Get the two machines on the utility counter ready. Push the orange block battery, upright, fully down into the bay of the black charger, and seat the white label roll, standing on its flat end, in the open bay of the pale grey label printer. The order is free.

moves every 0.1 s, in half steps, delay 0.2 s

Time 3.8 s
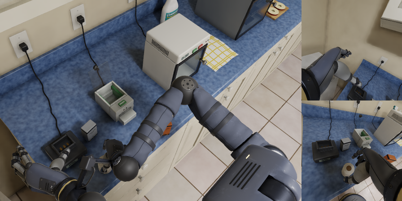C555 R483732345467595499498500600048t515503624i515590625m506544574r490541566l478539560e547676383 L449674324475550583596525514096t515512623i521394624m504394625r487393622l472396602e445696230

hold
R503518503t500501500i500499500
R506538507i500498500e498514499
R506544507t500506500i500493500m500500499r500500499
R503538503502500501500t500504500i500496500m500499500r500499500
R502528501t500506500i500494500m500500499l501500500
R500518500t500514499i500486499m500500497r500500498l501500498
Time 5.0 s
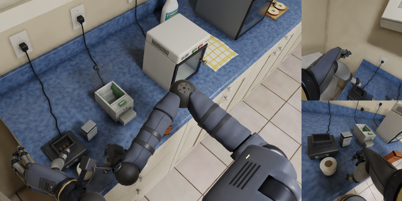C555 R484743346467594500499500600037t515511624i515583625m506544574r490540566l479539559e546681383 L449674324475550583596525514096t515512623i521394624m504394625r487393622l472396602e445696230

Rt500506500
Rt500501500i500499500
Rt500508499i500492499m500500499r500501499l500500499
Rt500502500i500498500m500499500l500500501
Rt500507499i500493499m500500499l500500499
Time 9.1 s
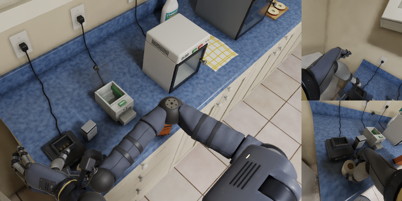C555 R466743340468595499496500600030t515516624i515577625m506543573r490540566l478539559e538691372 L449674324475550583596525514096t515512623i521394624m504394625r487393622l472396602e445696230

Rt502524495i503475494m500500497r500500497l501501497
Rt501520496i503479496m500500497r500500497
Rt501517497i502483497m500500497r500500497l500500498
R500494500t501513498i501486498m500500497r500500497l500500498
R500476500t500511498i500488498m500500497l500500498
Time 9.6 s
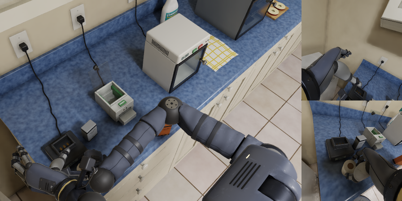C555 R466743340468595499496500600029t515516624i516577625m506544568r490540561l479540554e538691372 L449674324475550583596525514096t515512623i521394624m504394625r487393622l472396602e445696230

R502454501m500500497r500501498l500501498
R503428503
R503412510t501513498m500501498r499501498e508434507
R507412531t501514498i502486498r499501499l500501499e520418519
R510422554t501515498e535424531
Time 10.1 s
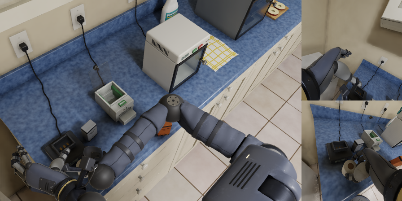C555 R466731340468595499496500600030t515516624i514577625m506544564r491541557l479541552e538682373 L449674324475550583596525514096t515512623i521394624m504394625r487393622l472396602e445697230

R516448578r500502499e547442543
R521474593e556468553
R522490600e557492556
R520498601e555502550
R520500601e557504547
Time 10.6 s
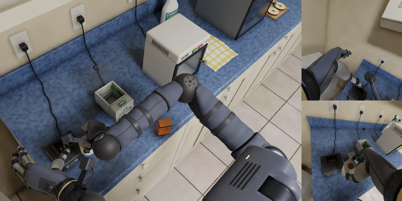C555 R470716359468595499496500600030t515516624i515577625m506545563r490543556l478542551e551670385 L449674324475550583596525514096t515512623i521394624m504394625r487393622l472396602e445696230

R520498599502502501500e556504542
R522498600e556504538
R522500600e555510535
R522500600e552518532
R520500599
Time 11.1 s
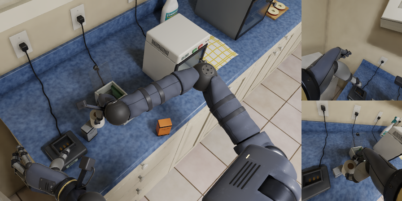C555 R476716386468595499497500600030t515516624i515577625m506545563r490543556l478542551e567671397 L449674324475550583596525514096t515512623i521394624m504394625r487393622l472396602e445697230

R520500599
R519498596
R518506587
R516514573
R511524548e519510508
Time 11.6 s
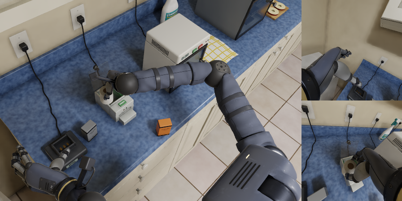C555 R481717413468595499497500600030t515516624i515577625m506545563r490543556l478542551e578676403 L449674324475550583596525514096t515512623i521394624m504394625r487393622l472396602e445697230

R505530524
R501522507
R500512500
hold
hold
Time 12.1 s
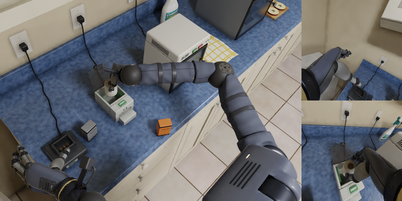C555 R483723423468595500497499600030t515516624i515577625m506545563r490543556l478542551e581678404 L449674324475550583596525514096t515512623i521394624m504394625r487393622l472396602e445696230

hold
hold
hold
R501498498
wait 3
R500516500
R501534498
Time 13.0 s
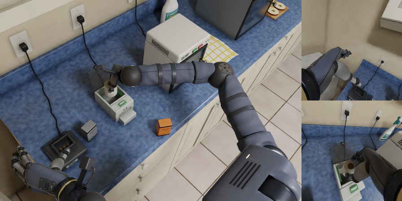C555 R483723422467595500497499600030t515516624i515577625m506545563r490543556l478542551e581678404 L449674324475550583596525514096t515512623i521394624m504394625r487393622l472396602e445696230

R501544498
R500546500
R500544500
R501542498e500512500
R501534498
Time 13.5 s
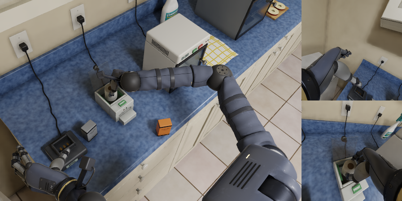C555 R483733422468595500497499600030t515516624i515577625m506545563r490543556l478542551e580684404 L449674324475550583596525514096t515512623i521394624m504394625r487393622l472396602e445696230

R501524498
R502518501
R502512501
R500506500
hold
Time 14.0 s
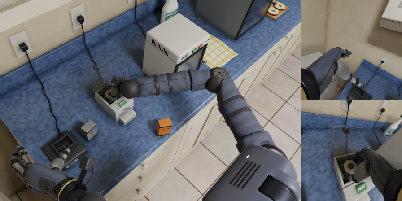C555 R483741422468595500497499600030t515516624i515577625m506545563r490543556l478542551e580686404 L449674324475550583596525514096t515512623i521394624m504394625r487393622l472396602e445697230

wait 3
Rt501511499i501489499
Rt500504500i500496500
R500500500t500499500i500501500
Rt500498500i500502500
Rt500498500i500502500
Rt500498500
R500498500t500497500i500502500
R500492500t500497500
R500482500t499497500
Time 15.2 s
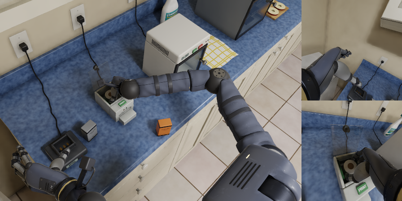C555 R483741422467595500497499600034t515514624i515580626m506545563r490543556l478542551e580687404 L449674324475550583596525514096t515512623i521394624m504394625r487393622l472396602e445697230

R501468498t500497500
R503454499t500499500m500499503r500498502l500499502
R509442495501496498500t500501500m500499507r500499504l500499503
R519438490502492496500m500498507r500497504l501497504e520464504
R528454483503488497500m500500506r500499505l501499505
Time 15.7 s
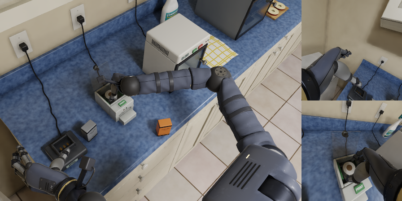C555 R483733422468595500497499600037t515510624i515581626m506544565r490542557l478541552e581682404 L449674324475550583596525514096t515512623i521394624m504394625r487393622l472396602e445697230

R532476480505486498500m500500504r500500504
R525492486503490497500m500501503r500500504l500500503
R515498491503494499500
R506500496501496498500m500500501r500500502l500500502
Rm500500501
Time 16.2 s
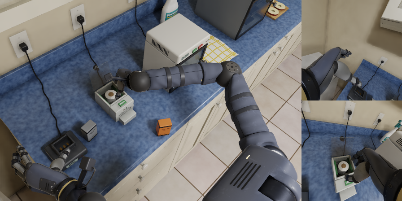C555 R490724418470595500487496599036t515511624i515581626m506543573r490540564l479539558e588678406 L449674324475550583596525514096t515512623i521394624m504394625r487393622l472396602e445697230

Rr500500501l500500501
hold
Ri500501500
Rt500498500i501504500m500500504r500500501
Rt500491501i502512501m499503521r500497512l501498505
Rt500482500i504516500m498525542r498512541l501500525
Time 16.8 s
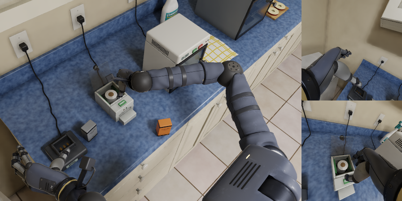C555 R490724418471596500486496599037t515511624i515583626m506543575r490540566l478539560e589678406 L449674324475550583596525514096t515512623i521394624m504394625r487393622l472396602e445697230

Rt501480498i505519498m498548543r497546553l497524545
Rt501486498m499556526r497564539l492559538
Rm500533509r499552513l492562515
Rm500519500r501522500l496536497
Rr500509498l500514494
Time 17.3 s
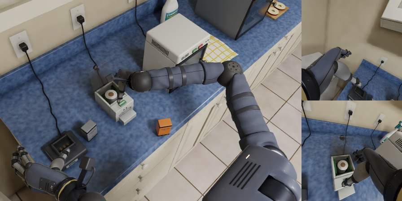C555 R490724418471596500486496599096t515488623i521606624m504599626r487598623l472590609e589678406 L449674324475550583596525514096t515512623i521394624m504394625r487393622l472396602e445697230

R503500499500498500500t500504501i500493501m500497499r500498499l501498501
R512500492505490498500t500512501i500486501m500488500r500490499l501495503
R523500486509478495500t499513501m500488500r500489500l501492504
R537500478512466492500t499506500i500495500m500495500r500495500l500496502
R546500471515458491500t500501500r500497500l500498501
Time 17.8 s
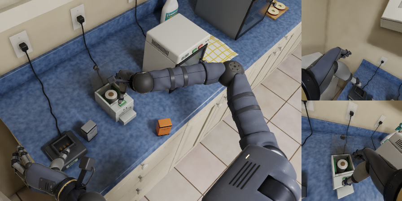C555 R493725416472596500478493597080t515499624i521593625m504595625r488595621l473595607e592678406 L448674324475550583596525514096t515512623i521394624m504394625r487393622l472396602e445697230

R550498468517454490500t500505500i500496500m500498500e565492505
R550498468517452490500t500502500i500499500e566490501
R550500466517450490500t500506500i500498500e572496499
R550502466517450490500t500499500i501501500e569500496
R550500468517452490500
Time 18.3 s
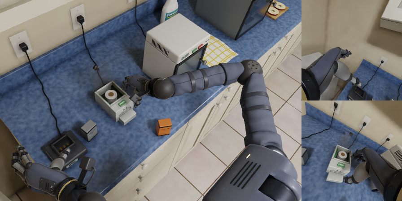C555 R506725408481598506438483577073t515503624i520590625m504592625r488592621l473593608e610677407 L449674324475550583596525514096t515512623i521394624m504394625r487393622l472396602e445697230

R550500466517452490500i500501500
R552500467517450490500
R552500467518450488500
R550502466518452488500
R550502466518452488500
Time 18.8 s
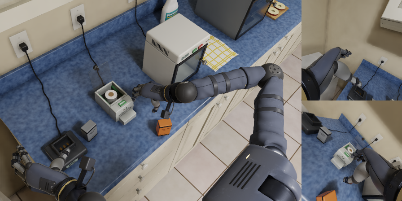C555 R520725399486598515409481537074t515502624i521591625m504592625r488592621l473593608e628678404 L449674324475550583596525514096t515512623i521394624m504394625r487393622l472396602e445697230

R552500467515452489500
R550500468515452489500
R546500471515456489500
R541502473515462491500
R532502480511470494500
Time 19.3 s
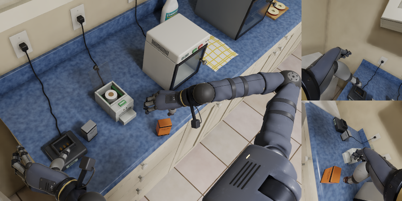C555 R534725390487596525401489492074t515502624i521591625m504592625r488592621l473593608e642680399 L449674324475550583596525514096t515512623i521394624m504394625r487393622l472396602e445697230

R520500487507478494500
R512500492503488497500
R506500496501496498500
R504500500
R503500499
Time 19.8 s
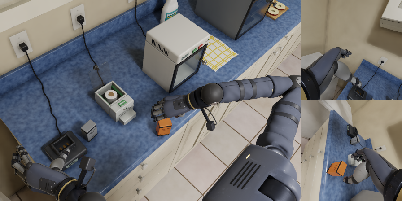C555 R539725387486595528404493474074t515502624i521591625m504592625r488592621l473593608e647681396 L449674324475550583596525514096t515512623i521394624m504394625r487393622l472396602e445697230

hold
hold
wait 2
R499516502
R499534502r500498500l500499501
R499546502t500505500i500497500m500498500e497506501
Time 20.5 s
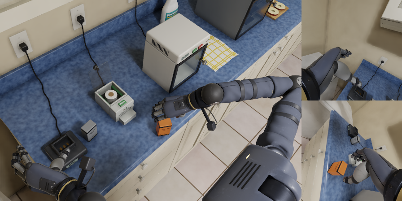C555 R540725387486595528404494474074t515502624i521591625m504592625r488592621l473593608e647681396 L449674324475550583596525514096t515512623i521394624m504394625r487393622l472396602e445697230

R500550500t500503500m500497500r500497500l500498501e499504502
R500544500t500506500i500496500m500498500r500497500l500498501
R500536500t501516500i500491500m500495500r500495500l500495501
R500524500t500501500i500499500m500499500
R500514500t500511499i500493500m500495500
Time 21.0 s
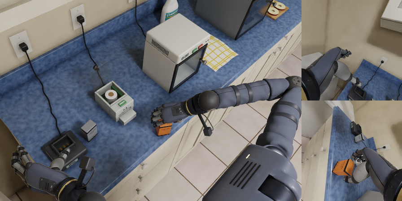C555 R539737387486595528404494474066t515508625i521587625m504589625r488588621l473590609e646683397 L449674324475550583596525514096t515512623i521394624m504394625r487393622l472396602e445696230

R500508500t499495500i500501500m500498500
Rt500496500m500498500
hold
Rt500504500i500495500m500496500r500496500l500496500
Rt500509500i500490500m500489500r500489500l500490500
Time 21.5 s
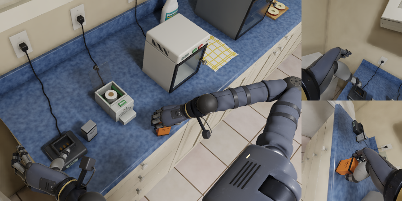C555 R539740387486595528404494474059t515511625i521584625m504585625r488585621l473587609e646684397 L449674324475550583596525514096t515512623i521394624m504394625r487393622l472396602e445697230

Rt500505500i500498500m500499500r500494500l500495500
Rt501515498i500494499m500498499r500497500l500498500
Rt502530493i500487498m500495499
Rt503536489i500480496m500490498
Rt503533490
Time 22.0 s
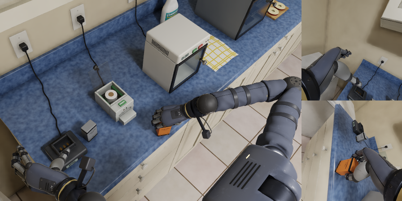C555 R539740387486595528404494474048t515517624i521580625m504581625r488577622l472579609e646684397 L449674324475550583596525514096t515512623i521394624m504394625r487393622l472396602e445697230

Rt503535489i499475495m500485497r500495500l500495500
Rt503532490i499476495m500486497
Rt502529492i499478496
Rt502526493i500482497m500489498
R500494500t501522495i500485498m500490498
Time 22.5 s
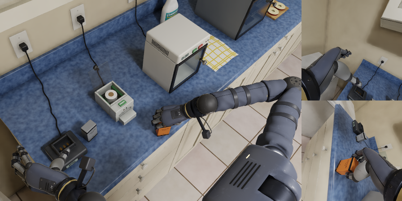C555 R539740387486595528404494474046t515518624i521579625m504580625r488573622l472575609e646684397 L449674324475550583596525514096t515512623i521394624m504394625r487393622l472396602e445696230

R503476499t501520495i500486498
R500452500t501519496m500492499
R496424498500498500500t501518496
R489406495500494500500t501520496
R467410491500488500500t501521496i499486498
R441424485500484500500e436452526
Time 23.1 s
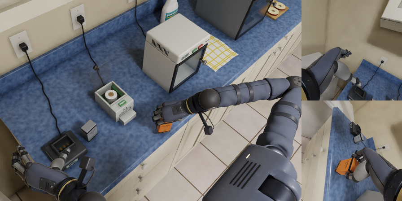C555 R539728387486595528404493473047t515517624i521579625m504579626r488573622l472575609e646681397 L449674324475550583596525514096t515512623i521394624m504394625r487393622l472396602e445697230

R420452478500484500500t501522495i499485498m501492498
R407476475500484500500
R401492473500484500500
R401498473500484500500
R401500473499484502500e393480508
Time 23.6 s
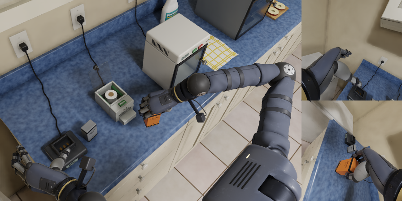C555 R520714382482595526409494459047t515517624i521578626m504579625r488573622l472575609e623670404 L449674324475550583596525514096t515512623i521394624m504394625r487393622l472396602e445697230

R401500473501484503500e396482501
R399498472501484503500
R399498472499484502500
R400498475499484502500
R400500475501484503500e401508479
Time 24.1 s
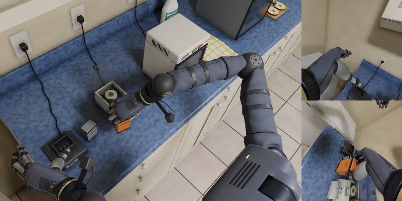C555 R492714374479595522416494446047t515517624i521578626m504579625r488573622l472575609e593667405 L449674324475550583596525514096t515512623i521394624m504394625r487393622l472396602e445697230

R400500475501484503500e399512472
R401498473499484502500e401520466
R401500473499484502500e404522459
R402502475501484503500e406522451
R412508477502488501500e415524448
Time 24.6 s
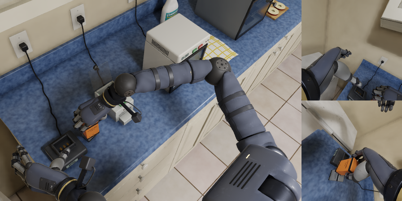C555 R464714367475595518426493434047t515517624i521578626m504579625r488573622l472575609e566671396 L449674324475550583596525514096t515512623i521394624m504394625r487393622l472396602e445697230

R426516481e430520450
R453526489501498503500
R478532495
R493524501
R501512503
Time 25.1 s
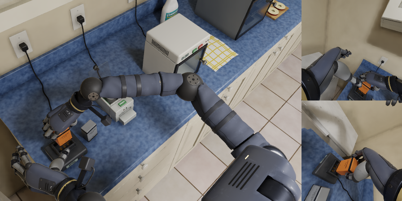C555 R445719362474595517431494428047t515517624i521578626m504579625r488573622l472575609e550677386 L448674323475550583596525514096t515512623i521394624m504394625r487393622l472396602e445697231

R502502501
hold
R500500500
hold
hold
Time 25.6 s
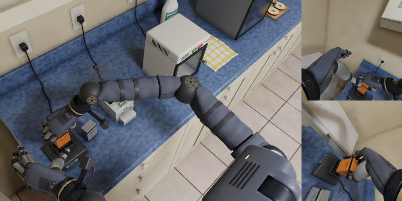C555 R444722362473595517431493428047t515517624i521578626m504579625r488573622l472575609e550679386 L449674324475550583596525514096t515512623i521394624m504394625r487393622l472396602e445697230

hold
hold
R503502499498500499500
R503508499
R502510501
R502508501
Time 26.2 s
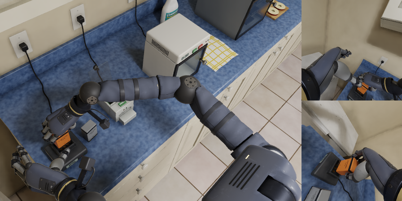C555 R444722362473595516431493428047t515517624i521578626m504579625r488573622l472575609e550679386 L449674324475550583596525514096t515512623i521394624m504394625r487393622l472396602e445697230

R502508501
R500508500
R500508500
R501508498
R503510499
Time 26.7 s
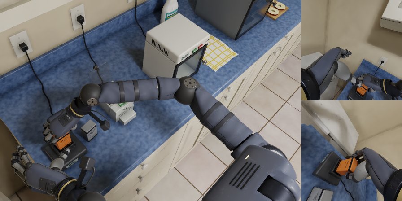C555 R444725362473595516431493428047t515517624i521578626m504579625r488573622l472575609e550681386 L449674324475550583596525514096t515512623i521394624m504394625r487393622l472396602e445697230

R502508501
R500508500
R500508500
R501508498
R502508501
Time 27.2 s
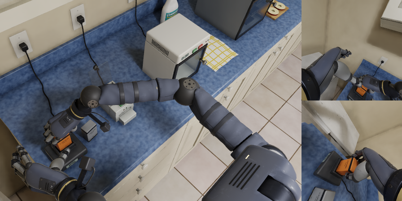C555 R444728362473595516431493428047t515517624i521578626m504579625r488573622l472575609e550683386 L449674324475550583596525514096t515512623i521394624m504394625r487393622l472396602e445697230

R502508501
R500508500
R501508498
R501512498
R500512500m500492498
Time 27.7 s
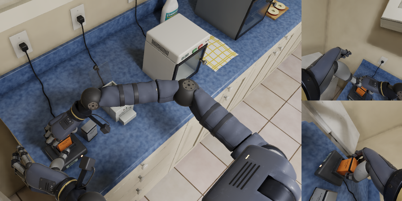C555 R444730362473595516431493428047t515517624i521578626m504579625r488573622l472575609e550684387 L449674324475550583596525514096t515512623i521394624m504394625r487393622l472396602e445697230

R500500500500500500500t502523495i500485497
Rt503524495
hold
hold
hold
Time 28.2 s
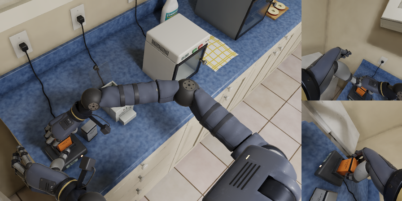C555 R444730362473595516431493428047t515517624i521578625m504579625r488573622l472575609e550684387 L449674324475550583596525514096t515512623i521394624m504394625r487393622l472396602e445697230

hold
Rt502520496i500488498m500493498
Rt501509499i500495499m500497499
Rt500499500i500501500m500501500r500501500
Rt500498500i500502500m500502500r500502500l500502500
Rt500497500i500503500m500503500r500504500l500504500
